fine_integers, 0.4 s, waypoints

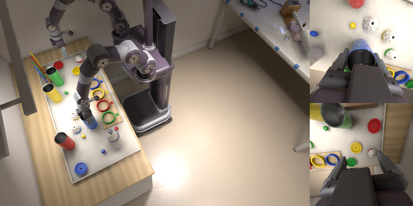R 461 -266 1019, 9 -2 -100, 8 -100 3, 94. L 487 229 927, 15 1 -99, 11 -99 0, 74. Base. Camera 362 883 2101, -22 -42 -88, -89 46 0
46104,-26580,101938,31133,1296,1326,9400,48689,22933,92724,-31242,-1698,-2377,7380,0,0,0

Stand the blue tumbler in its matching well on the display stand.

46121,-26579,101928,31139,1295,1338,9400,48637,22823,94726,-31273,-1559,-2345,6380,-1,-2,0
